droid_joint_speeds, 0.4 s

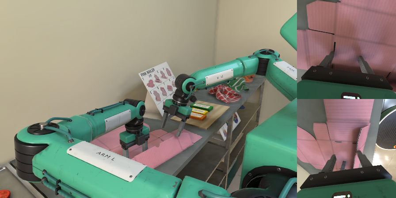R joints 110 40 -108 110 -80 62 -34, 570 -108 84, 16 26 -95, -96 -18 -21, 71. L joints 96 25 -100 94 95 -82 69, 594 66 15, 0 0 -100, 1 -100 0, 79. Torso joints 495. Base. Camera 19 463 501, 73 -60 -33, -65 -76 -4

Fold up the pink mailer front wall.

[-0.14, -0.09, 0.10, -0.40, 0.17, 0.31, -1.35, 0.36, 0.00, 0.00, 0.00, 0.00, 0.00, 0.00, 0.00, 0.27, 0.000, 0.000, 0.000, 0.000]
